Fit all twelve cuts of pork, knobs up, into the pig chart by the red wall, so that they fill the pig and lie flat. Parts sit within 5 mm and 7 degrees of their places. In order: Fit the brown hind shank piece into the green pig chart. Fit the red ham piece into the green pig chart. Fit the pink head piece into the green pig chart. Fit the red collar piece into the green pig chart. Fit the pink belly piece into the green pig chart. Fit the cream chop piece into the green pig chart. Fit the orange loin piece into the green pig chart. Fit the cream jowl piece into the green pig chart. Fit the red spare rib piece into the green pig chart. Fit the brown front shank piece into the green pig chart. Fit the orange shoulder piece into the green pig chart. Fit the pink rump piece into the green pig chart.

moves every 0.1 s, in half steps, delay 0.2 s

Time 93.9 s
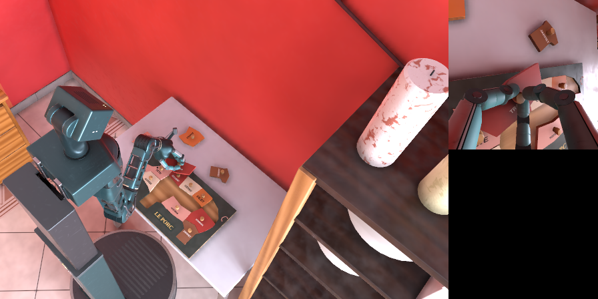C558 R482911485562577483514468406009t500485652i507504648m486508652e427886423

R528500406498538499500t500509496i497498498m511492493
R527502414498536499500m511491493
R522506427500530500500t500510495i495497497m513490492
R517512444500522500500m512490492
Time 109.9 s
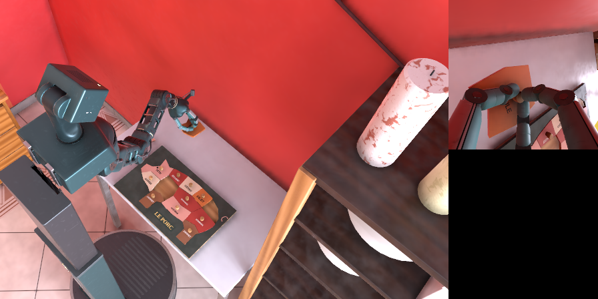C558 R494902532559577475501468405008t500485652i505503647m486508652e440850467

Ri498500500m512491493
R500500496500498500500i498500500m512491493
R499500485500490500500t499511495i498500499m512491493
R499502470500482500500t499511495i498500499m512491493
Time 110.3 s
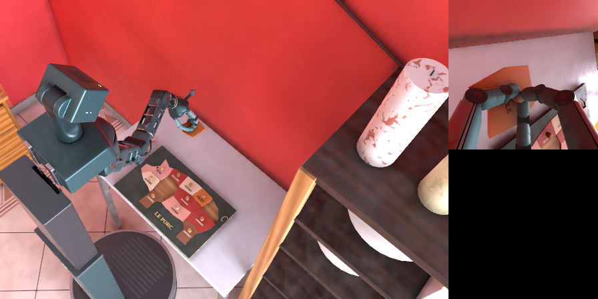C558 R494902532559577475501468405008t500485652i505503647m486508652e440851467

R498504454500476500500t499511495i498500499m512491493
R498506444500470500500t499511495i498500499m512491493
R496506437500464500500t499511495i498501499m512491493
R495508436500460500500t499511495i498501500m512491493
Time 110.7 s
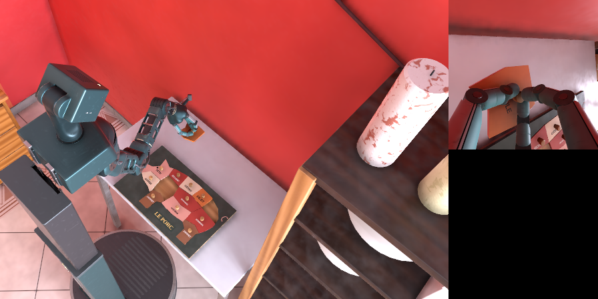C558 R494903525562577484515468406008t500485652i505503647m486508652e439856458

R493508435498460499500t499511495i498501500m512491493
R493506435498462499500t499511495i498501500m512490493
R490508436500462500500t499511495i498501500m512490493
R488508437500462500500t499511494i498501499m512490492
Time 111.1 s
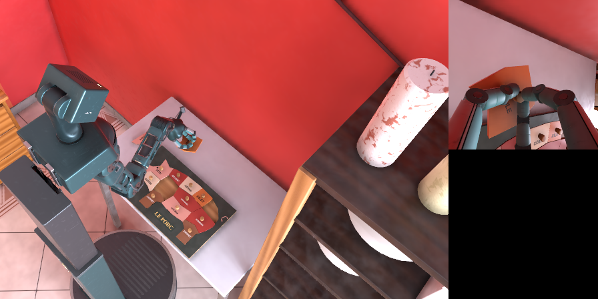C558 R492905511564577502541468415008t500485652i505503647m486508652e434864439

R486508437498460499500t499511494i498501499m512490492
R482506440498460499500t499511494i498501499m512490492
R480506441500462500500t499511495i498501500m511491494
R477508442500462500500t499511495i498501500m511491494
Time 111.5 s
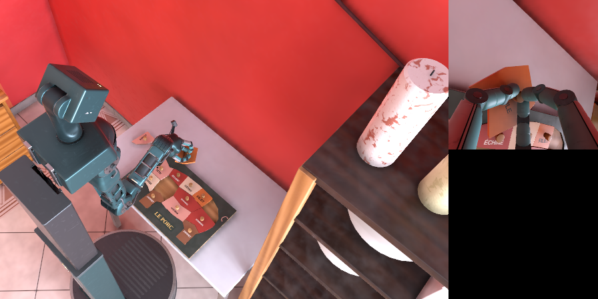C558 R490906500561577518562468428008t500485652i505503647m486508652e428866423

R475508443498460499500t499511495i498501500m511491493
R472508444499460497500t499511495i498501500m513490492
R469508445501462498500t499511495i498501500m513490492
R467508447500462500500t499511494i498501499m512490492
